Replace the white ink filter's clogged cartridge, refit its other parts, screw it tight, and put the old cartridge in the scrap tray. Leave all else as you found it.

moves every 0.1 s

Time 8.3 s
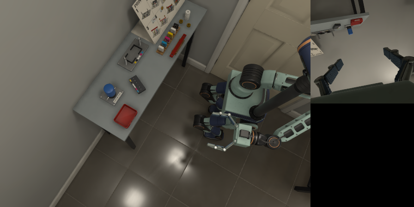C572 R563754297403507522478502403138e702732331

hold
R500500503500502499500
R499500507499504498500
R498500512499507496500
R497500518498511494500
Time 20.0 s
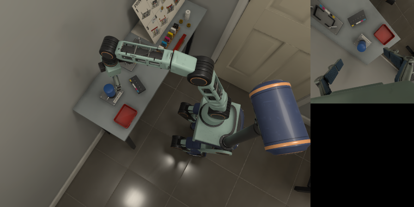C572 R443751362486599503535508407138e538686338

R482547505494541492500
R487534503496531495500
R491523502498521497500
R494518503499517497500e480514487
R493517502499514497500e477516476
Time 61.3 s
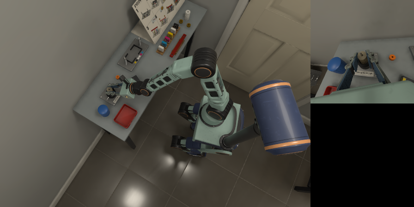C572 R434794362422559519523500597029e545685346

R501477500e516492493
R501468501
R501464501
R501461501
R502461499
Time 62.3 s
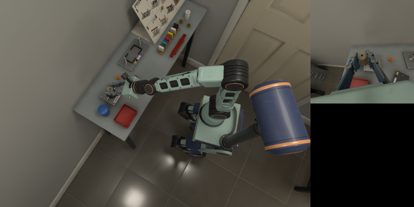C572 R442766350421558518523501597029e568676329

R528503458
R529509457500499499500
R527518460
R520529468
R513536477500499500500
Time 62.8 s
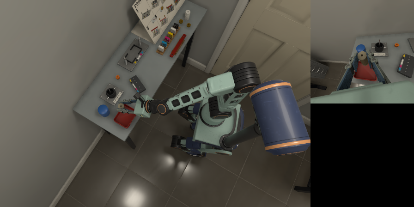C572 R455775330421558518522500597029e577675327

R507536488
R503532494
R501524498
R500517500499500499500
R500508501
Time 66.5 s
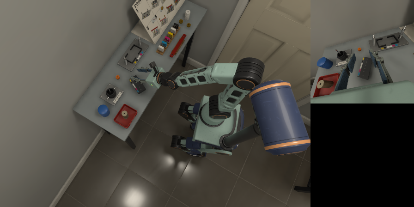C572 R475779383430559541551501586052e581675331

R527501548500509500500
R529501546501509500500
R532501545501508500500
R535501544500508500500
R537501541500509500500
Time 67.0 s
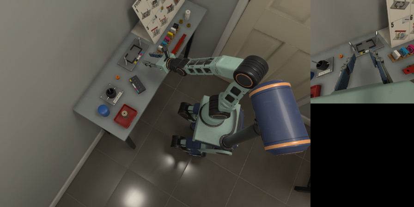C572 R491779407437559551563501577052e583675333

R539501538501509499500
R541501538500510499500
R540501538500510500500
R539502539500510500500
R534502542500510500500
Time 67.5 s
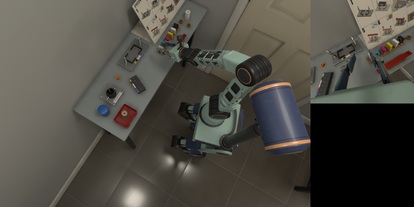C572 R513780428447559560575501566052e585675334

R530501547501510500500
R528501550501510499500
R527501549500510499500e445508513
R527501548500510500500e450512519
R527501548500509500500
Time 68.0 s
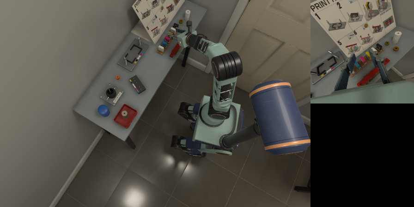C572 R528780453458559569586500552052e560678341

R529501549500510500500
R527501547501510500500
R527500547501510500500
R527500547501509500500e481518531
R526500545501509500500e484518530
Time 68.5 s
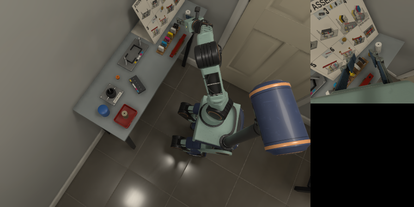C572 R544781479471559575593500536052e547687358

R522500540500508500500e489517527
R518499533500507500500e494514522
R514499525501505500500
R510499520501504500500
R509499516501504500500
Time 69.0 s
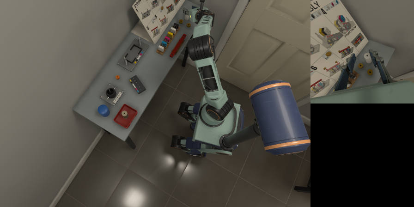C572 R553781495479560577597500526052e544694369

R505499510
R502500504
hold
hold
hold
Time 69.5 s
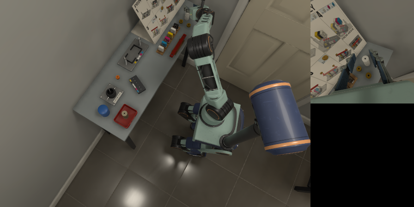C572 R555781498481559578597500524052e544695371

R500507504
R500515509
R499523511
R500526510
R500526508
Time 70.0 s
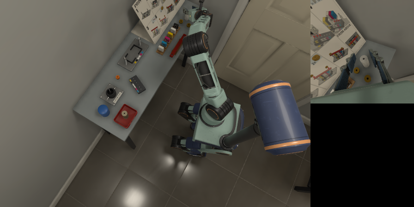C572 R555791503481559578597500524052e541702378

R500524505e488518513
R499519502
R499513501
R500508501
hold
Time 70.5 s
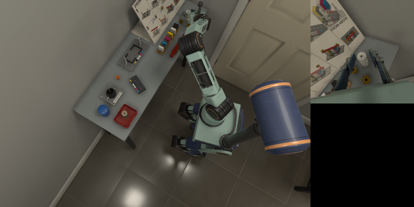C572 R554799504481559578597500524052e537708383

R500501500
R500500500500500500471
hold
hold
hold
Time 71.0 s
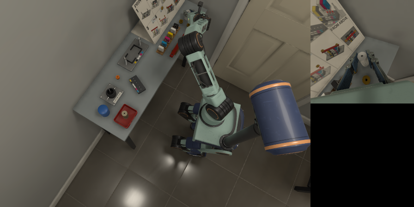C572 R554799504481559578597500524030e537708383

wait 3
R500500499500500500504
hold
R500500500
hold
hold
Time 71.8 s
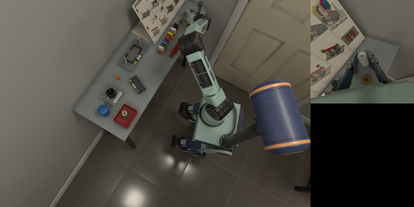C572 R554799504481559578597500524030e537708383

hold
R500490500
R500478500
R500465499
R498456498500499500500e515475480
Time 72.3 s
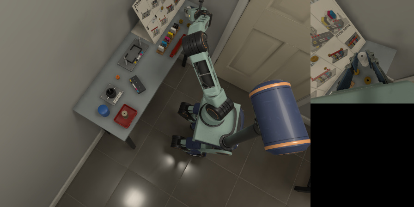C572 R554788504481559578597500524030e541703379

R493450493500498500500e515473474
R487453486500497500500e514472470
R479463475500495500500e513474466
R471475466500492500500
R465488461500491500500
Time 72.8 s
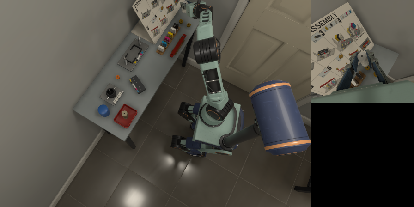C572 R544768491474559577595500533030e548689362

R464496460500491500500
R463500458499490500500
R464501458499490500500
R464502458500490500500
R463501458500490500500
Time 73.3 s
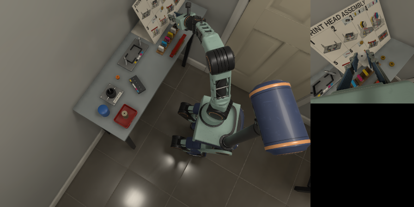C572 R524768469461558571587499549030e558680347

R464501459499490500500
R465501459499490500500
R464501459500490500500
R464500458500490500500
R464501458499490500500
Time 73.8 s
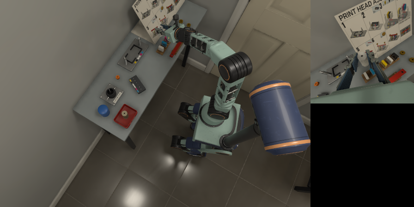C572 R505768447449559563577499563030e570676338

R464501458499491500500
R464501458500490500500
R464500458500490500500
R465501458500490500500
R464501458500491500500
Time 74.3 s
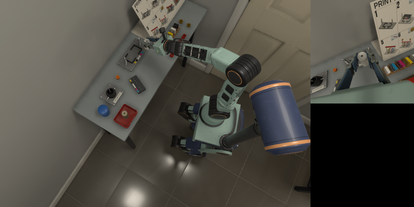C572 R485768424439559553565499576030e576676334

R465501458500491500500
R465501457500490500500
R465501457500490501500
R464501458499491501500
R464501457500491500500
